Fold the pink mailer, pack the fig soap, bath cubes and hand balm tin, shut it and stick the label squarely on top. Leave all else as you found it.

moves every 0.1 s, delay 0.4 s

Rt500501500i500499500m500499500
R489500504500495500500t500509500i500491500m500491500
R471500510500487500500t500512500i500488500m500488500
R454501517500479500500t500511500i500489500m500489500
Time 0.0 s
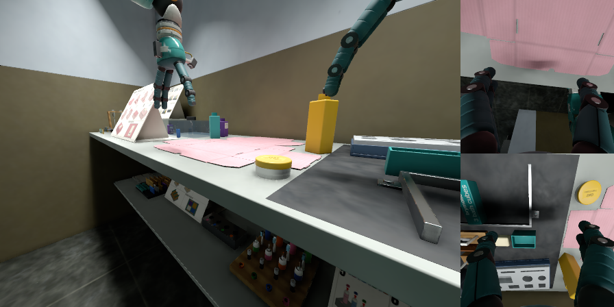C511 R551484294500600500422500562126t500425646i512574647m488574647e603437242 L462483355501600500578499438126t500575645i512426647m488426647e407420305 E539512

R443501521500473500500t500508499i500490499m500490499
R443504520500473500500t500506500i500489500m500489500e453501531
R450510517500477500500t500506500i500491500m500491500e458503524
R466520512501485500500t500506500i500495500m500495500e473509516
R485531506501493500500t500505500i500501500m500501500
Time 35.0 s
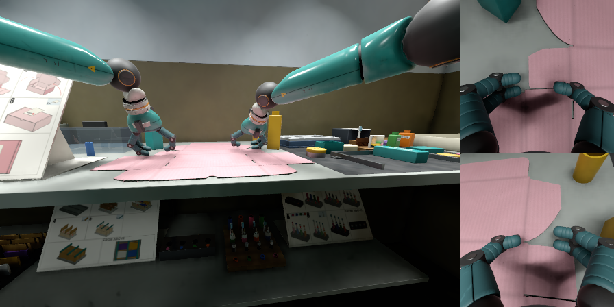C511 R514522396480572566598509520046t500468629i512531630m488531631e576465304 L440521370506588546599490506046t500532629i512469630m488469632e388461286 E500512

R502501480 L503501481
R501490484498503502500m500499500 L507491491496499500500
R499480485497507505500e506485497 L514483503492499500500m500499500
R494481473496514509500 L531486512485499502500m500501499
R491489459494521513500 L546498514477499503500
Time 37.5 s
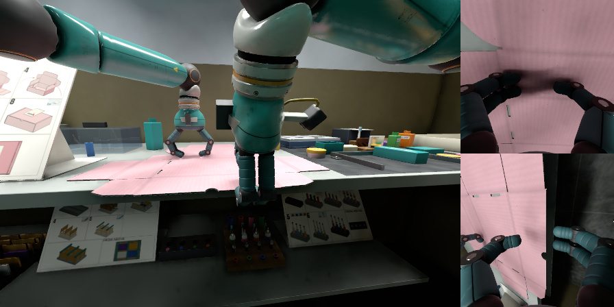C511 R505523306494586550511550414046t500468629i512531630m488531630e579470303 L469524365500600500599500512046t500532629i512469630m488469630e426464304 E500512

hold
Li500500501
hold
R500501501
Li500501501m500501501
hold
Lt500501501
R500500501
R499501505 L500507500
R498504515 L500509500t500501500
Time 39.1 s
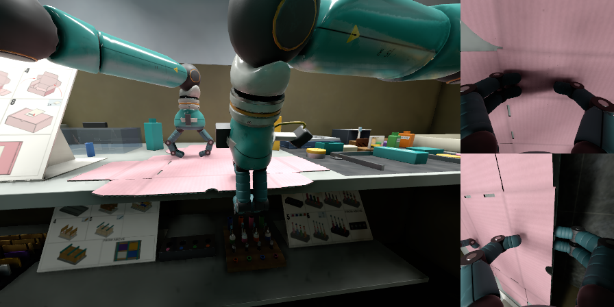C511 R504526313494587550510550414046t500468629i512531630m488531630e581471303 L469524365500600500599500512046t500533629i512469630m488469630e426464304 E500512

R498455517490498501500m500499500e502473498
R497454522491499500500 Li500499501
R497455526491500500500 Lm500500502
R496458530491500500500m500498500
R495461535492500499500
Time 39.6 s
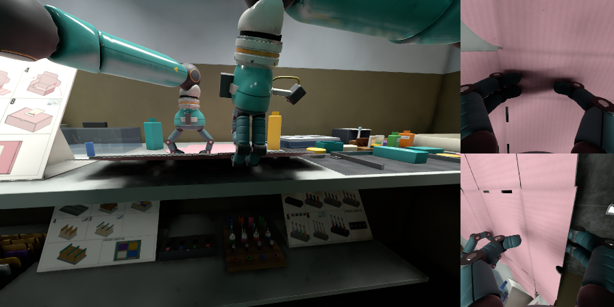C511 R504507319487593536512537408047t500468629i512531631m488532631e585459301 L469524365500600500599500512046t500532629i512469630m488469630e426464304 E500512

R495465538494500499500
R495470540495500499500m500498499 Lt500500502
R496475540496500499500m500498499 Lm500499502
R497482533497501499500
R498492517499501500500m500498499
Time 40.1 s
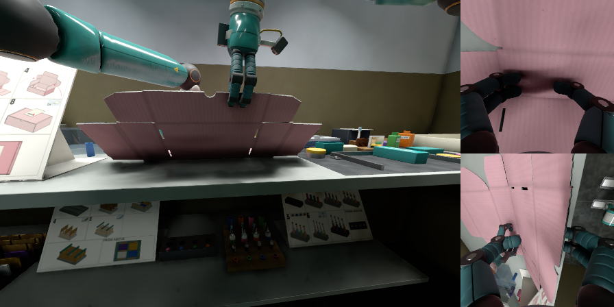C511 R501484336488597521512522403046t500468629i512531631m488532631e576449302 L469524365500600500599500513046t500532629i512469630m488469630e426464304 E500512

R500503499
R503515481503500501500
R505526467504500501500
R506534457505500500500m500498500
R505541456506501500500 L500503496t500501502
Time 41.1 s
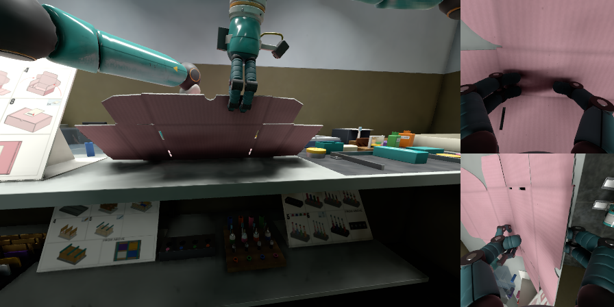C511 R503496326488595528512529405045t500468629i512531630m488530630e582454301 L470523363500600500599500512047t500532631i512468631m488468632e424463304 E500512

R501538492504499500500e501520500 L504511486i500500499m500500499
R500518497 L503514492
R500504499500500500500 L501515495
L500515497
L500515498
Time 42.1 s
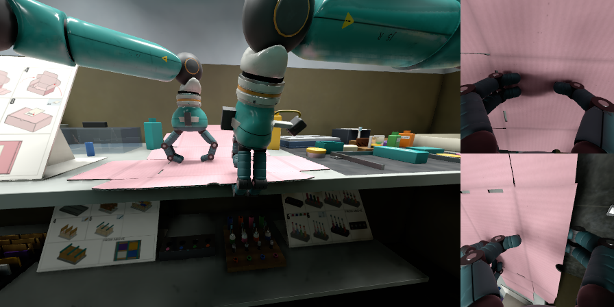C511 R504523315486591539511541409046t500468629i512531630m488531631e586469301 L474524349500600501599500512046t500532628i512469629m488469629e415462301 E500512

R501486502497498503500
R502481503495498504500t500503500i500499500
R501484504494498502500t500506499i500497499m500497499 Lt500500502i500501502
R500488505494499501500t500509498i500493498m500493498
R499489507494500500500t500512495i500489496m500488496 Lt500500503m500500504
R499489509494500499500t500509496 Li500500502
R499491511493500499500t500508497i500490496m500489496
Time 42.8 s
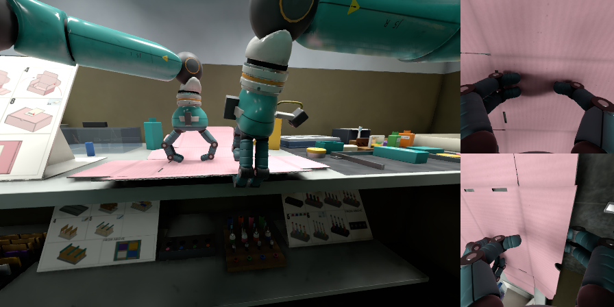C511 R504518316482592535512537408046t500469629i512531631m488533632e589466300 L474523349500600501599500512046t500532629i512469630m488469629e416462302 E500512

R498493512491500499500t500501500i500495498m500495497 Lm500500504
R498494513490500499500t500502500i500495498m500494497 L499515498499501500500t500500502
R498495513490500499500t500498501i500498499m500498499 Lm500500504
R498496514489500499500t500501499i500496498m500496498
R498498514489500499500t500499500i500498499m500498499
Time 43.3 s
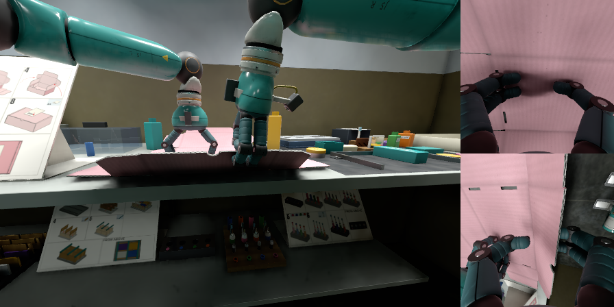C511 R504513319483596523513526404024t500483625i512523629m488524630e588464300 L474523349500600501599500513046t500532629i512469631m488469630e416462302 E500512

R498500515489500499500t500502499i500496498m500496498
R498502515489500498500t500499501i500498499m500498499
R498504516489500498500t500501500i500496498m500496498 Lm500499503
R498507518490500498500t500498501i500498499m500499499
R498511522490500498500t500501499i500496498m500497498 Lm500498503
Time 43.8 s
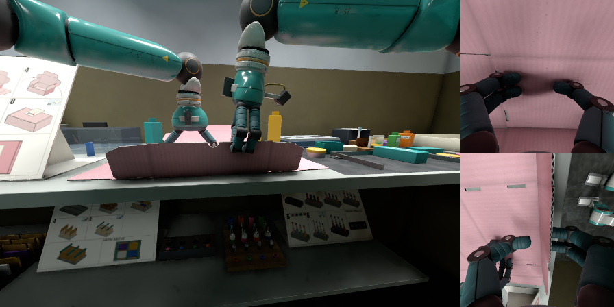C511 R503512325485599504513506401023t500483625i512523629m488524629e582464302 L474524349500600501599500512045t500532630i512469631m488470631e416462302 E500512

R498512521492500498500t500502499m500497499 Li500499501
R499509512496500499500t500509497i500488497m500490497
Rm500491498
Rt500507499i500489498m500492499
R501501499501500500500t500503501i500492499 Lm500498503
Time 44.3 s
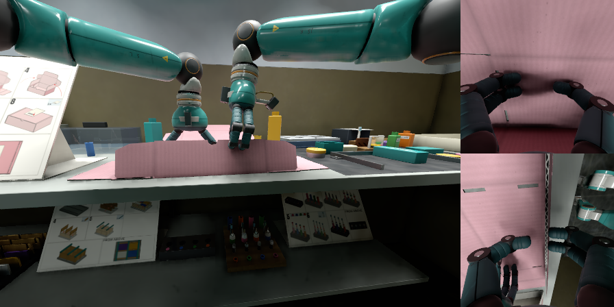C511 R502514334488598485514487402022t500483625i512523628m488522628e571466305 L474524349500600501599500512045t500532630i512469631m488470631e416462302 E500512

R502500491503500500500i500493499 Lt500501501
R503499483505500500500t500504500i500492498m500496500 Lm500497503
R503499481506500501500t500506498i500493499m500495500 Li500499501
R503500481507500501500i500495500
R502501482507500501500t500503500i500497502m500498501e517495495
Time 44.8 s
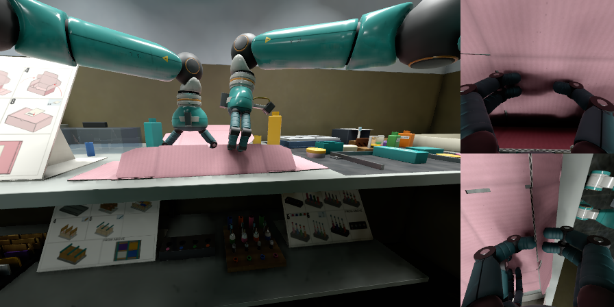C511 R502514334488598484514486402007t500491624i512515628m488513626e573466305 L474524349500600501599500512045t500532630i512469631m488469631e416462302 E500512

R502503486506500500500t500505498i500495500m500495499
R501503493t500507496i500494498m500493497
R500505498t500509495i500491497m500491496 L496506498499499500500m500496503
R500506501 L489490496499498500500
R500507501m500490496 L480479493501492498500t500501501
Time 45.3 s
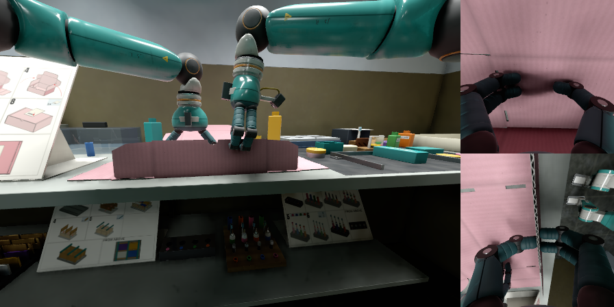C511 R503513324486599497513499401000t500494625i512510628m488511628e582464302 L474524349500600501599500512045t500532629i512469630m488469630e416462302 E500512

R500509500 L475479490503482496500m500500499
R500510499 L473490487503474495500t500499499i500501499m500502498
L474496486503470495500t500499499m500503498
R500510500 L475498487503469495500
Re500505500 L476498487503469494500e470493478
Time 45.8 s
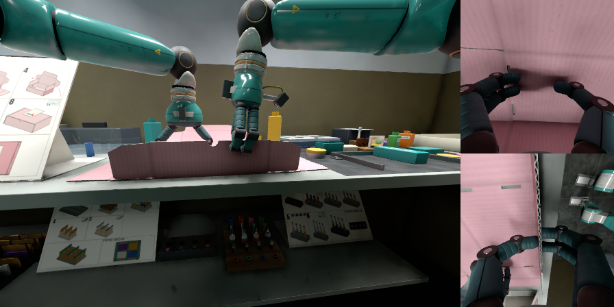C511 R503513323486599499514501401000t500494625i512510628m488510628e582464302 L468518346501600501598498521048t500533631i512468632m488466633e407459298 E500512

L476498488503470494500
L477498489503470495500
L478499489503469495500
L478499490503469495500
L479498491503470495500
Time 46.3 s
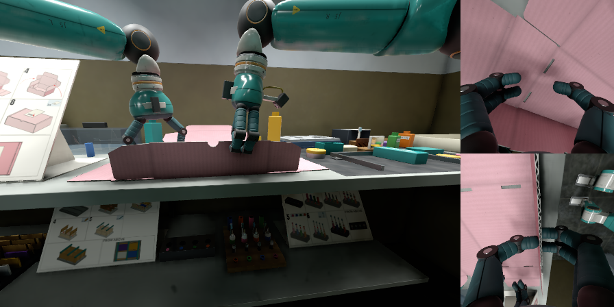C511 R503513323486599499514501401000t500494624i512510628m488511628e582464302 L454516339508599511571487570046t500532630i512469631m488469631e389456286 E500512

L479498491502470495500
L481498486501471495500
L486499474499475497500
L494500460496482500500e490490482
L502502447492490502500
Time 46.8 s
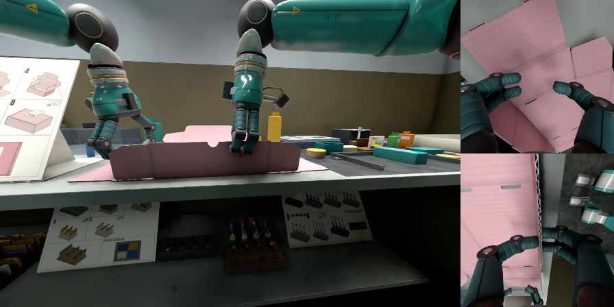C511 R503513323486599499514501401000t500494624i512510628m488511628e582464302 L442515333508597521520477595045t500532630i512469631m488469631e378454274 E500512

L508502441490497502500
Rt500508497i500490496 L511502442490500503500
L517503455492500503500
L529505480497500502500
L530505497500500501500e520503531
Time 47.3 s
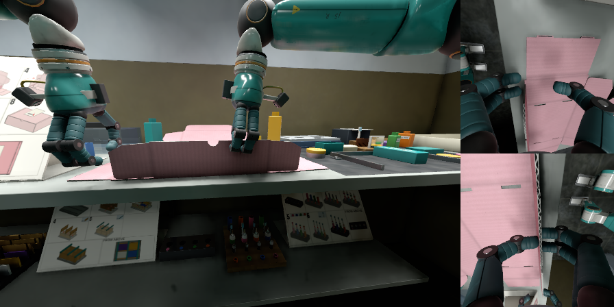C511 R503512323486599499514501401000t500494624i512510628m488511628e582464302 L438514312502598517486483598045t500532630i512469631m488469631e372450265 E500512

L517503502
hold
L500500501500500499500
hold
hold
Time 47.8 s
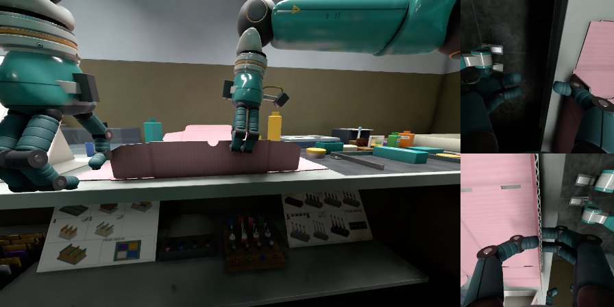C511 R503512323486599499514501401000t500494624i512510628m488510628e582464302 L450516297498599510487489599045t500532630i512469631m488469631e379450274 E500512

hold
L499501501
L499501502
L499501502
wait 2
R500510501 L501502516505498501500
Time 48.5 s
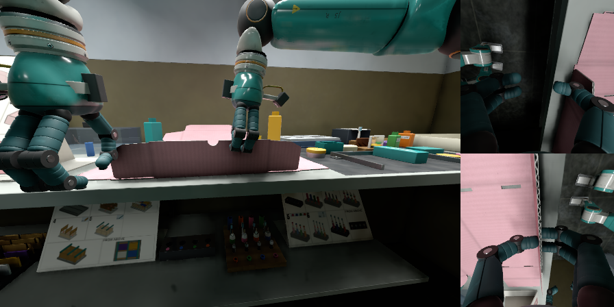C511 R503512323486599499514501401000t500494624i512510628m488510628e582464302 L450516297499599511487489599045t500532630i512469631m488469631e378451274 E500512

R500509502 L504504531510495501500
R500509502499500500500 L508505537512493500500
R500508502 L512505537513493500500
R500508502 L518503534511495501500t500501500
R500507502500499499500 L523502529507498501500t500498500e524504524
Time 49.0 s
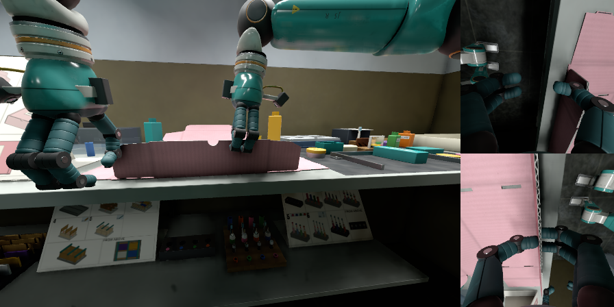C511 R503512324486599499514501401000t500494625i512510629m488510628e582464302 L451516304498598518483482597045t500532630i512469631m488469631e380452276 E500512

L526500523502503501500t500495499i500502499m500502499
Rt500509495m500492496 L526499517498506501500t500493499i500504499m500504499
L522498510495507501500t500490497i500508498m500508498
L518497505493506501500t500490497i500508498m500508498
L513497502493503500500t500490496i500509497m500509497
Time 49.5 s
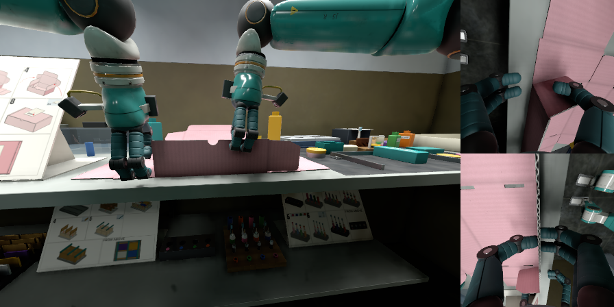C511 R503512324486599499515501401000t500494625i512510629m488509628e582464302 L461518321495595532478468592043t500529629i512470630m488469631e391455287 E500512

L510498500494501499500t500494497i500505498m500505498
L507499500495500499500m500503499
L506499499495500499500t500499500
L504499499496500500500t500499500
L503500499497500500500t500500501
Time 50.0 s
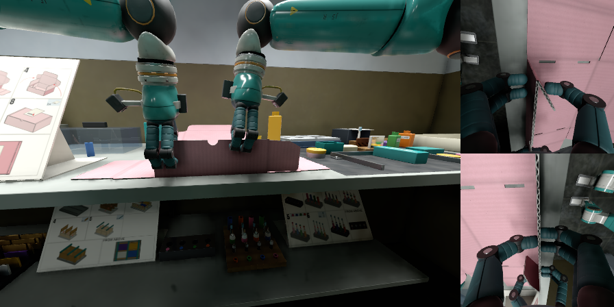C511 R503512324486599499515501401000t500494625i512510629m488510628e582464302 L470516323497598521485478597019t500517625i512480627m488480628e399456293 E500512

L503500499497500499500t500499499
L504500499496500499500t500500499
L504500499496500500500t500499499
L503500498496500500500t500500499
L503499499497500499500t500499500
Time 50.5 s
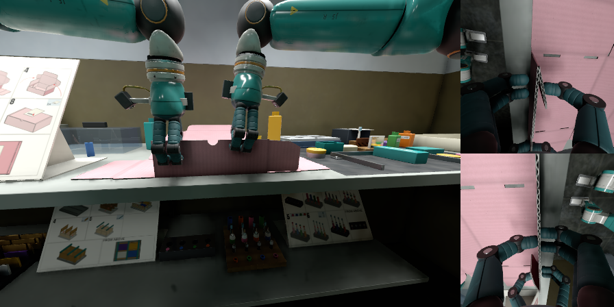C511 R503512324486599499515501401000t500494625i512510629m488510628e582464302 L472516322498599514485486598018t500516626i512481627m488481627e401456294 E500512

L503499499497500499500t500498499i500501500m500501499
Lt500491497i500509498m500509498
Lt500490497
Li500508499m500508499
Lt500492497i500506499m500506499
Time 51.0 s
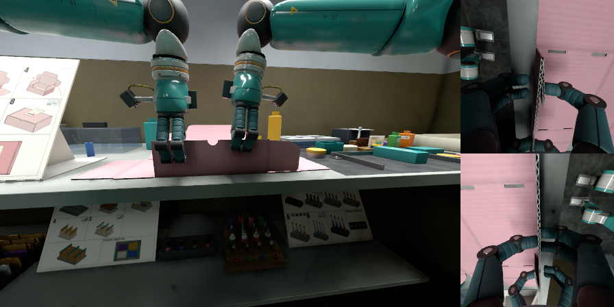C511 R503512324486599499515501401000t500494625i512510629m488510628e582464302 L474515321499600508485492599017t500515625i512481627m488481627e403456295 E500512

Lt500491497i500507499m500507499
Rt500510494 L499502500
L497503501501500501500t500494497i500505498m500505498
L495503501502500501500t500498499i500502499m500502499
L493503501502500501500t500500499i500500499m500500499
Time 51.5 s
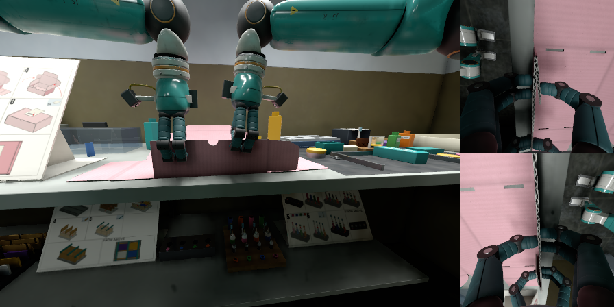C511 R503512324486599499515501401000t500494625i512510629m488510628e582464302 L474515321499600507485493599006t500511626i512487627m488487627e403456296 E500512

L492503502502500501500t500502499i500499499m500499499
L493502503503499500500t500500499i500500499m500500499
L494502503t500501500i500499500m500499500
L494501502502500501500t500504500i500497500m500497500
L493501503t500513502i500490501m500490501
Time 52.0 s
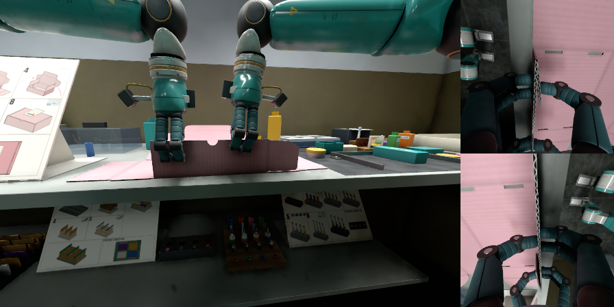C511 R503512324486599499515501401000t500494625i512510629m488510628e582464302 L472515322498599510485490598008t500511626i512486627m488486628e401456295 E500512

L491501503501500500500t500511504i500493502m500493502
L489501503t500516504i500487503m500487503
L489501501t500511504i500496502m500496502
L487499499t500512501i500493501m500493501e489495492
L482496495t500504500
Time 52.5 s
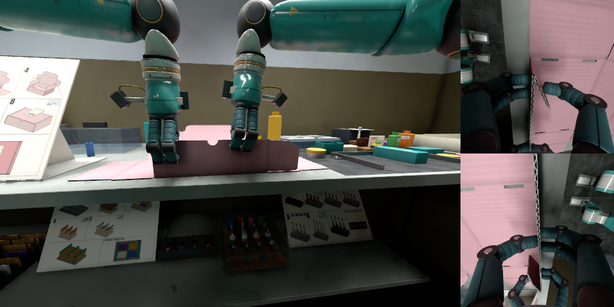C511 R503512324486599499515501401000t500494625i512510629m488510628e582464302 L469516323498599514485486598026t500521628i512479628m488478629e398456293 E500512

L472492489t500500499
L465490487500503500500
L471491501500512500500
L481494517499522500500
L490497528500528500500
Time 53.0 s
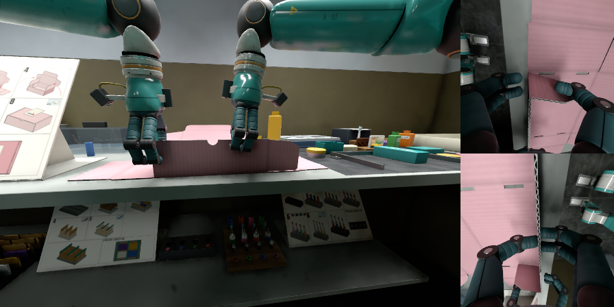C511 R503512324486599499515501401000t500494625i512510629m488510628e582464302 L459514320498599514485486598047t500534630i512470630m488470631e390454286 E500512

L493499532500531500500
L494499532500533500500e505501505
L494498531501533500500
L494498530501533500500
L494499529501533500500
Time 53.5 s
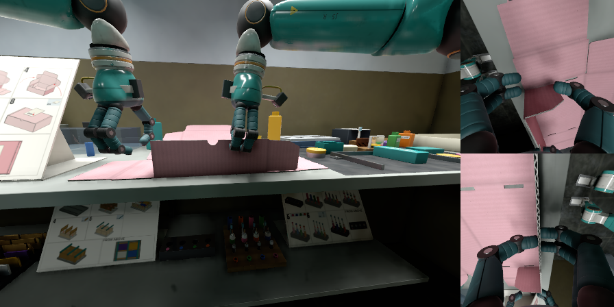C511 R503512324486599499515501401000t500494625i512510629m488510628e582464302 L449511329505599513525486596046t500532630i512470630m488469631e384454281 E500512

Rt500510493m500492497 L493498528501533500500
L493498527501533500500
L493499526500533500500
L491499525500533500500
L491498524501533499500
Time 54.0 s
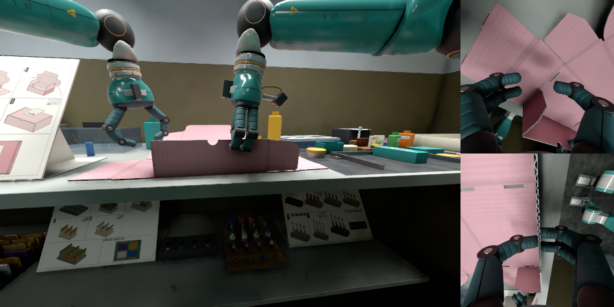C511 R503512324486599499515501401000t500494625i512510629m488510628e582464302 L446509345513599509576484563046t500532630i512470630m488469631e388456285 E500512

L490498524501533499500
L489499522501533500500
L490501520500533500500
L493505516500533499500
L496511511499532497500
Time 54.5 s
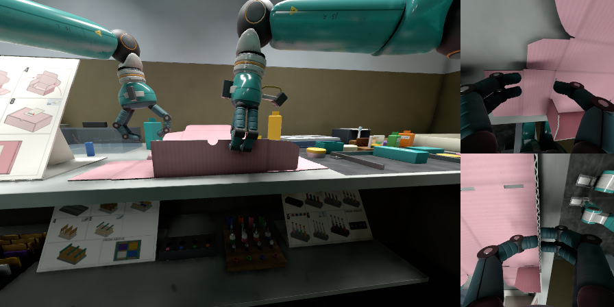C511 R503512324486599499515501401000t500494625i512510629m488510628e582464302 L441508358518598500598482508046t500532630i512470630m488469631e397459292 E500512

L499518506498530496500
L502524504498527496500
L506525503498515497500
L510521503498502497500
L515512504498493496500
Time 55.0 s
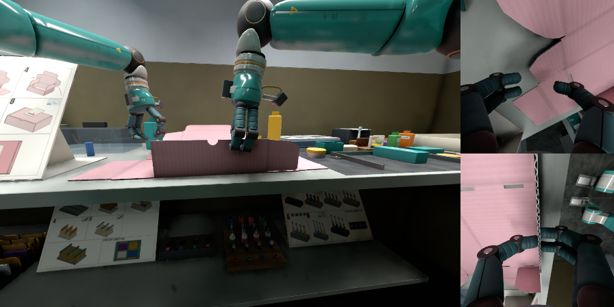C511 R503512324486599499515501401000t500494625i512510629m488510628e582464302 L438512365519597488584477451046t500532630i512470630m488469631e410462299 E500512

L520504505498488496500
L520498504499486496500
L516495502500484497500
L508491498503480500500
L503486494504476502500t500499500i500502500
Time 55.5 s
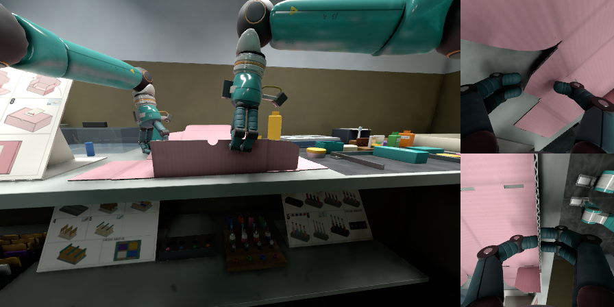C511 R503512324486599499515501401000t500494625i512510629m488510628e582464302 L445521366526595484581469449046t500532630i512470630m488469631e417467302 E500512

L503484491501476503500m500502499
L506484492495477504500t500494499i500505499m500506498e493485496
L511486494492480507500t500490497i500508497m500510497
L515489495491483510500t500488495i500510496m500512496
L518493497491487511500t500492497i500507498m500508497
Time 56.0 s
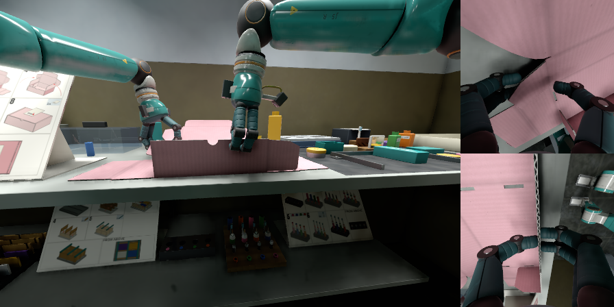C511 R503512324486599499515501401000t500494625i512510629m488510628e582464302 L450515365529596497594471482045t500532630i512471630m488468631e405465297 E500512

L520495499493491512500t500496499m500505498
L520499502496494511500t500500501i500501500m500502499
L518502504498497509500t500500501
L517506506500500507500
L517509508502501505500t500499499
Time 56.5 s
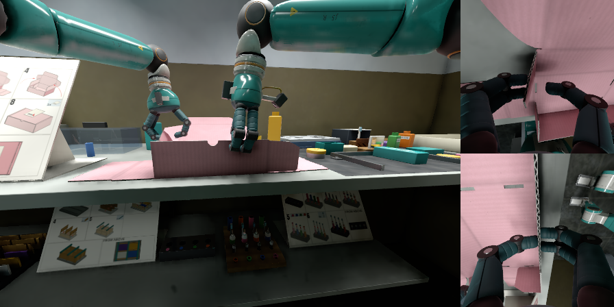C511 R503513324486599499515501401000t500494625i512510629m488510628e582464302 L458510362513599489598489513023t500520626i512480627m488479627e417459302 E500512

L517514510503500502500t500500499i500501500
L516519510503500500500
L514524508504500499500t500500501m500501501
L511525507504500498500t500497500i500506500m500505501
Rt500511492i500490496m500492498 L506518504503500498500t500496500
